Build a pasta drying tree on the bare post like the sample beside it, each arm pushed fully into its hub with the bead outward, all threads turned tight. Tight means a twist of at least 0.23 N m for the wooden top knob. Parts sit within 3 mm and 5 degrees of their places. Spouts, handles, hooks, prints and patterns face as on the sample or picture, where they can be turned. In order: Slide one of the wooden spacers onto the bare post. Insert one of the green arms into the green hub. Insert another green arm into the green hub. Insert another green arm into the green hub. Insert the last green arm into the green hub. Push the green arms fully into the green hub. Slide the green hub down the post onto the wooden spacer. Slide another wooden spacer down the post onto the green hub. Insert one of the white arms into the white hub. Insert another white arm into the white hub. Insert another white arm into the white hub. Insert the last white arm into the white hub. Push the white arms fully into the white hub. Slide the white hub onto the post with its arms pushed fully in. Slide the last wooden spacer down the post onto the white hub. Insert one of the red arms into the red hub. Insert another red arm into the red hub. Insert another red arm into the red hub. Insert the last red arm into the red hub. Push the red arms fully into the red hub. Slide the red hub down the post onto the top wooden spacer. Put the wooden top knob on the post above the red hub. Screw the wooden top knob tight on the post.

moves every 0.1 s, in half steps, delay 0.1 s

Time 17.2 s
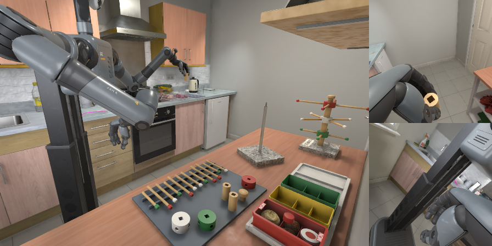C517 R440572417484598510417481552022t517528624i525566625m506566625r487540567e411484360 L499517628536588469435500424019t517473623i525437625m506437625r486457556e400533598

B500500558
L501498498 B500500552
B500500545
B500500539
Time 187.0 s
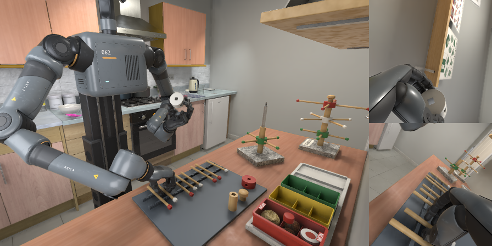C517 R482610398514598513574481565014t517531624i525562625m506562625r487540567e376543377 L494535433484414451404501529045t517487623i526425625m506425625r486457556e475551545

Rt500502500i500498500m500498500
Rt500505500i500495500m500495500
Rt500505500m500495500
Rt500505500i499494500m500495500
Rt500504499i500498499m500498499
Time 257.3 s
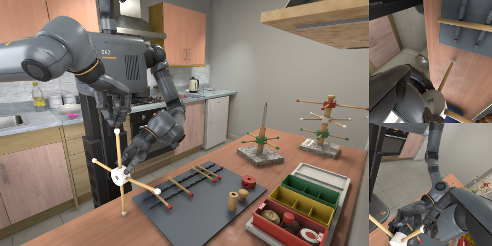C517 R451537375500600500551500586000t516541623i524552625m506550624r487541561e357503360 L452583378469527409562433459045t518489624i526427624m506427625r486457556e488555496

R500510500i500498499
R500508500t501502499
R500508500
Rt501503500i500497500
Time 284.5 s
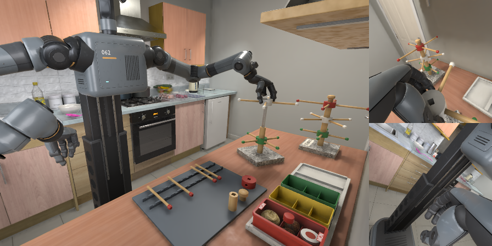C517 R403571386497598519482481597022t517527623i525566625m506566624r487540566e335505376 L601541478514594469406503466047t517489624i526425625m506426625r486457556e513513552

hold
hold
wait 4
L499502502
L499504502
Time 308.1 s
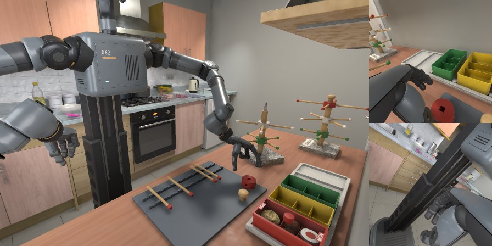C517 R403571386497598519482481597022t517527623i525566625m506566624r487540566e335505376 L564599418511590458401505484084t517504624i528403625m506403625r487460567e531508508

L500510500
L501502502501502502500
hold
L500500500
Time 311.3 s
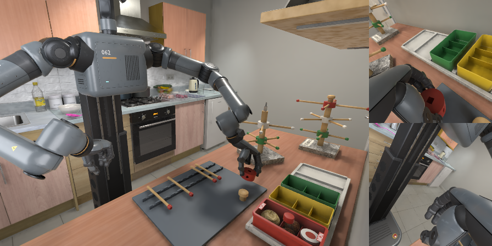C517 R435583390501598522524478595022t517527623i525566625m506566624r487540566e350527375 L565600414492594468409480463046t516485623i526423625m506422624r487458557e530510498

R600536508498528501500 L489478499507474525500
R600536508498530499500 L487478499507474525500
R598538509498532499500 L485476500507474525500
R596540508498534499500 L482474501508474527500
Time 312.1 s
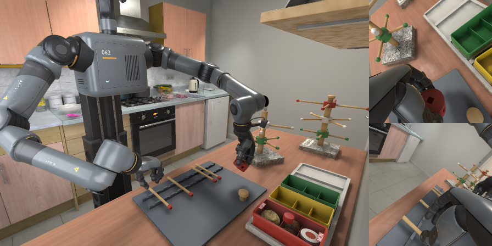C517 R472599393510598517563481575022t517527623i525566625m506566624r487540566e370542377 L557590414470590469441457431046t516485623i526423625m506422624r487458557e529509492

R517534501495526497500 L472468504505474526500
R504522501498516499500e491512519 L472466504506474527500
R500510500 L468466505506474527500
R499502498499502498500 L468464505506474527500
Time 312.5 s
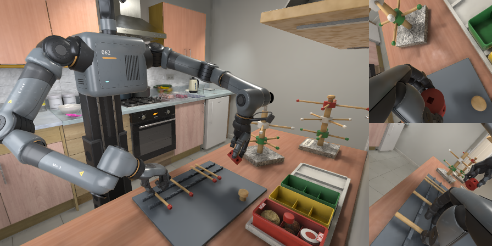C517 R476605393514598513574481564022t517527623i525566625m506566624r487540566e370546382 L550582414459585465465451420046t516485623i526423625m506422624r487458557e529508491

L467464508504476528500
L465462508503476526500
L463462511503476526500
L461460509504476528500
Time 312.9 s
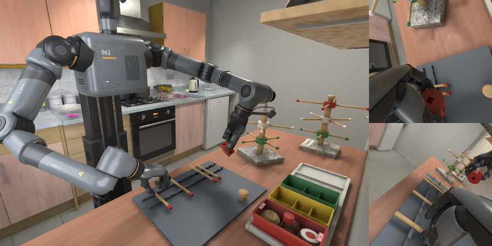C517 R476605393514598513574481564022t517527623i525566625m506566624r487540566e369546383 L542574415451577459491449415046t516485623i526423625m506423624r487458557e530509493

L459458510504476528500t507459487r500499499
L460458512504474528500
L460458512502476529500
L460458512503476530500
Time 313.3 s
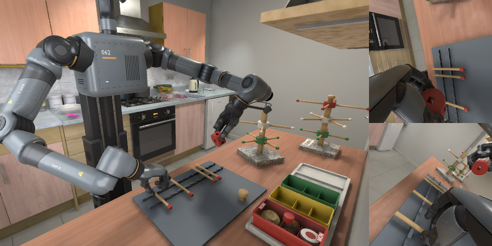C517 R476605393514598513574481564022t517527623i525566625m506566624r487540566e369546383 L533565417445567451518452414046t518485624i526423625m506423624r486457556e530510498

L458456512503476530500
L456458515502476529500
L458458514502476529500
L458458514503478530500
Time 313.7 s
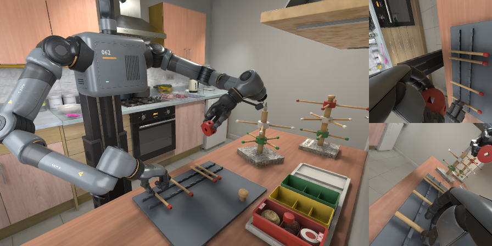C517 R476605393514598513574481564022t517527623i525566625m506566624r487540566e369546383 L524555419442556441543460419046t519485624i526423625m506423624r486457556e529514506

L458458514503478530500t503459486
L458458514503478530500
L461460515503478530500
L463462515503478530500
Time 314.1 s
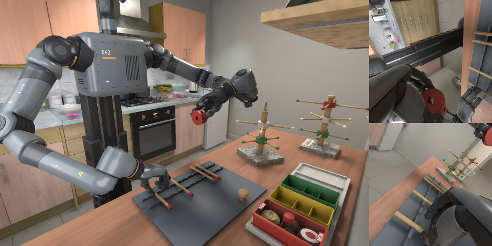C517 R476605393514598513574481564022t517527623i525566625m506566624r487540566e369546383 L514545422442543431566475429046t518485623i526423625m506423624r486457556e527519517

L464464512503478530500e479526542
L466466512501478531500
L470470511501478531500
L472472512503480530500
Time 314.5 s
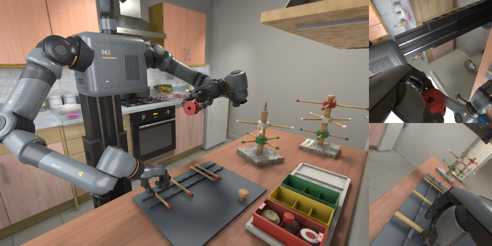C517 R476605393514598513574481564022t517527623i525566625m506566624r487540566e369546383 L508538424446533423579490440046t518485623i526423625m506423624r486457556e523522524

L476476511503480530500
L480480510503480530500
L483486507503480530500
L489490505502482529500
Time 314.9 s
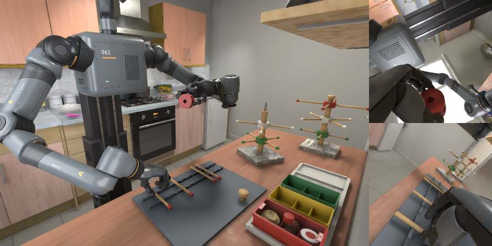C517 R476605393514598513574481564022t517527623i525566625m506566624r487540566e370546383 L503533426453523415588513455046t518485623i526423625m506423624r486457556e516527534

L495494504500488523500
L498498501500492515500
hold
Lt503459487
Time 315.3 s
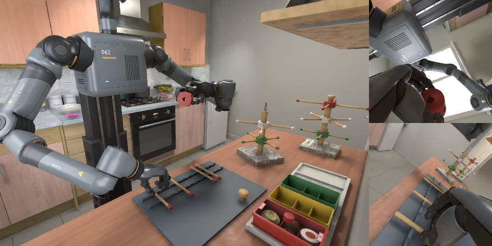C517 R476605393514598513574481564022t517527623i525566625m506566624r487540566e370546383 L502532427457518412589524461046t518485623i526423625m506423624r486457556e513530537

hold
hold
R500502500t500504500i500496499m500496500
R500506500m500498499
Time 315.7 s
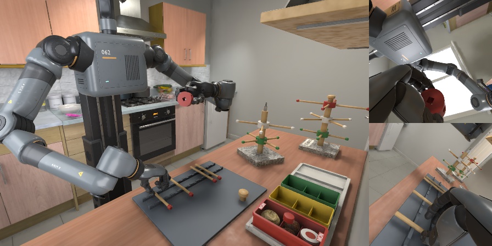C517 R476605393514598513574481564022t517528623i525566625m506566624r487540566e369546383 L502532426457518412589524461046t517485623i526423625m506423624r486457556e513530537

R500508500t500501500i500497500m500499500
R498508499498500501500t500501500i500499500m500499500
R498508499t500506498i500498499m500497499r500500499
R500508500t500499500i500499500m500501500r500500501
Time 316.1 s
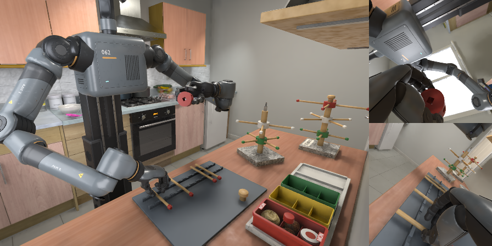C517 R476607392514598512574481564014t517532623i525562624m506562624r487540566e370546383 L502532426457518412589524461046t517485623i526423625m506423624r486457556e513530537

R500508500t500504499i500498500m500499500r500500499
R500508500t501507498i500496499m500497499r500500497
R500508500t501511497i500495498m500495498
R500508500t500496501i500501500m500501500r500500502
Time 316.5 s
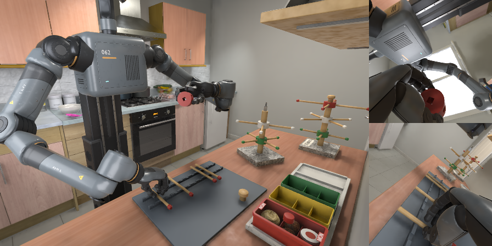C517 R476609392514598512574481564003t518539621i525558623m506559623r487540564e370547383 L502532426457518412589524461046t517485623i526423625m506423624r486457556e513530537

R500508500t500497501i500501501m500501501r500500502
R498508501t500498501r500501499
R500506500t500502500i500499500m500499500r500500497
R500506500t500504499i500497499m500498499r500500497
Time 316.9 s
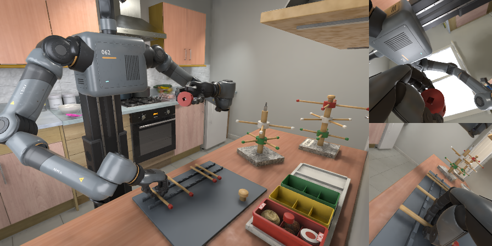C517 R476610392514598512574481564008t517536622i525559624m506561624r487541564e371547384 L502532426457518412589524461046t517485623i526423625m506423624r486457556e513530537

R500506500t500505499i500496499m500497499r500500497
R498506501t500502500i500498500m500498500r500500497
R498508501t500501500i500499500m500499500r500500497
R500500500t500499500m500500501r500501498
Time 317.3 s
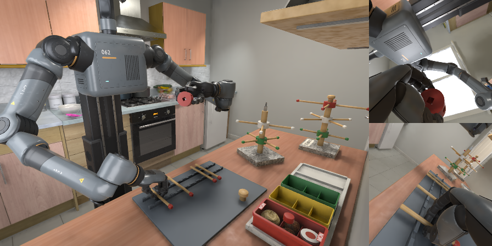C517 R476611393514598512574481565007t517536622i525559624m506560624r487541561e371547384 L502532427457518412589524461046t517485623i526423625m506423624r486457556e513530537

Rr500501500
hold
Rt501501500r500500502
hold
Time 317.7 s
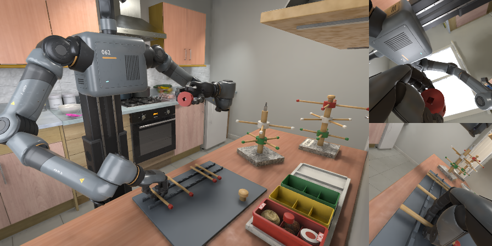C517 R476611392514598512574481565008t517535623i525559624m506560624r487541560e371547384 L502532426457518412589524461046t517485623i526423625m506423624r486457556e513530537

hold
R500496500
Rt500500501i500500501r500500501
hold
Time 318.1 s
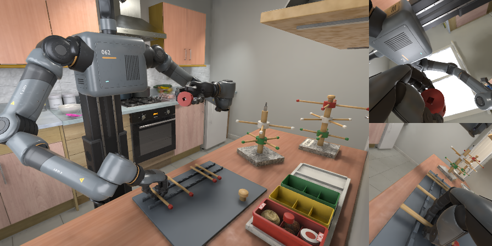C517 R476611392514598512574481564008t517535623i525559624m506560625r487541561e371547384 L502532426457518412589524461046t517485623i526423625m506423624r486457556e513530537

R498498501r500499502
Rt500499500i500502500m500501500
Rr500500502
hold
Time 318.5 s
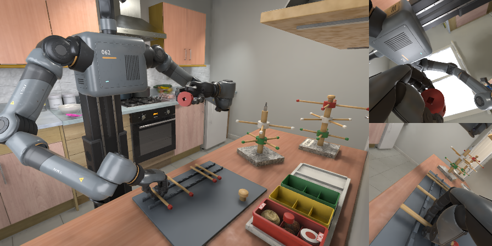C517 R476610392514598512574481564010t517534624i525560625m506561625r487540564e370547384 L502532426457518412589524461046t517485623i526423625m506423624r486457556e513530537

Rt500498500m500501500r500500503
R500502500 Lt506459487i498523494
hold
hold
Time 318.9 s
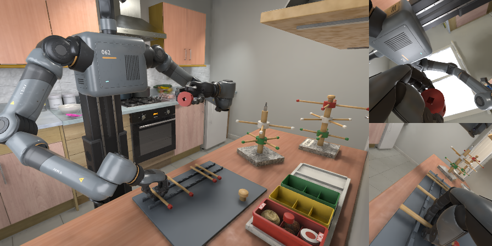C517 R476611392514598512574481564013t517532624i525561625m506561625r487540566e370547384 L502532426457518412589524461046t518485623i526423625m506423624r486457556e513530537

hold
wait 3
Rt500505500i499493500m500495500
hold
Rt500505500i499493499m500495500
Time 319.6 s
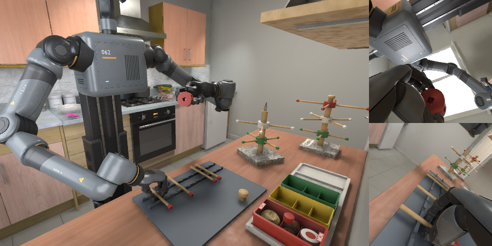C517 R476611392514598512574481564007t517535624i524558626m506558625r487540566e370547384 L502532426457518412589524461046t518485623i526423625m506423624r486457556e513530537

R500500500t500507498i499494498m500497499
Rt502522491i499487495m500491495r500500498
R500502500t505535482i498480491m500484491r500500497
Rt506538479i498478489m500482490
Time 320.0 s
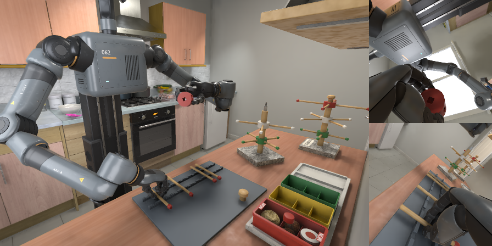C517 R476611393514598512574481564004t516537623i524556625m506557624r487541565e370547384 L502532426457518412589524461046t518485623i526423625m506423624r486457556e513530537

Ri498476489m500482490r500500497
Rr500500497
Lt503459487
Rr500500497
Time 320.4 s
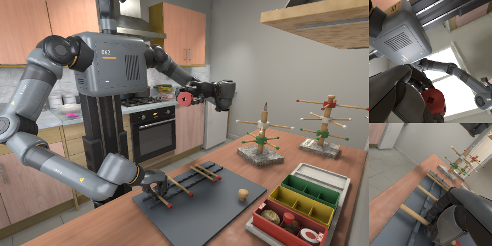C517 R476611393514598512574481564002t516538623i524556626m506557624r487541561e371547384 L502532426457518412589524461046t518485623i526423625m506423624r486457556e513530537

R500496500
R500490500
R500478500i498476488m500481489r500501498
R500466500501498498500
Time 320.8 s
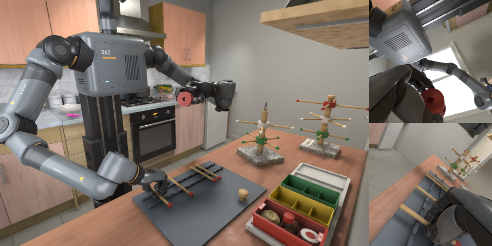C517 R476609393514598512574481564002t516538623i524556626m506557624r487541559e370547384 L502532426457518412589524461045t516485623i526423625m506423624r486457556e513530537

R502458499506492492500
R505452496514486483500t507536480r500501499
R514444492519480478500
R522436489518480476500
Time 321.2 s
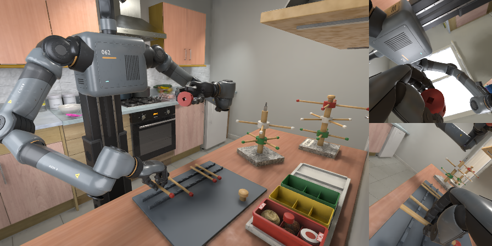C517 R478598392523595522565468569002t516538623i524556625m506557624r487542557e371546382 L502532426457518412589524461045t516485623i526423625m506423624r486457556e513530537

R533426491518480476500
R540420493519480478500
R544414495519480478500
R547410497516480477500
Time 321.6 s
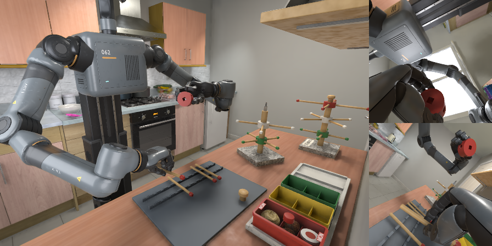C517 R486580391534586539547449572002t516538623i524556625m506557624r486542557e380546380 L502532426457518412589524461045t516485623i526423625m506423624r486457556e513530537

R549410498516482477500
R552412501515484479500e569496495
R554414505515484481500
R555414509515484481500 Lt506459487
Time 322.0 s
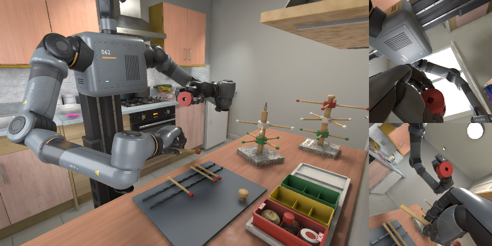C517 R496563392540576551530436571002t516538623i524556625m506557624r486542557e390545378 L502532426457518412589524461045t516485623i526423625m506423624r486457556e513530537

R554414514513484480500
R553414516513484480500
R554414520513484480500
R553416524513484480500
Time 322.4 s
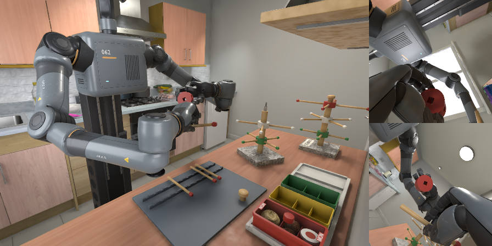C517 R509541396543562566509425565002t516538623i524556625m506557624r486542557e410540377 L502532426457518412589524461046t518485623i526423625m506423624r486457556e513530537

R553418531513484480500
R552420535515484479500
R549424540514482477500
R542432546516482475500
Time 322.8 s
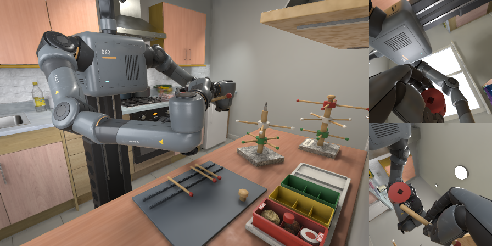C517 R519526402543549576491419558002t516538623i524556625m506557624r486542557e422535379 L502532426457518412589524461046t518485623i526423625m506423624r486457556e513530537

R533448549516482475500
R522468548514482475500e546474522
R509486539511484480500e531480512
R500498523506490486500e517490508
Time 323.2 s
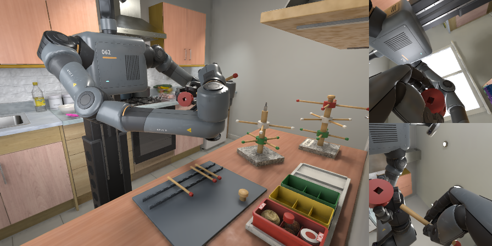C517 R525515414538532587467417545002t516538623i524556625m506557624r486542557e437527385 L502532427457518412589524461046t518485623i526423625m506423624r486457556e513530537

R497502511504494493500e507498504
Rt508536480i498476488e502498501
hold
R500500500
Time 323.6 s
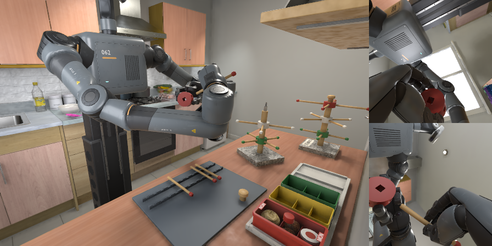C517 R524515415537529589463417542002t517538623i524556625m506557624r486542557e438527386 L502532426457518412589524461046t518485623i526423625m506423624r486457556e513530537

hold
hold
R497502505
R495504510498498499500e494502493
R494506514e493502492
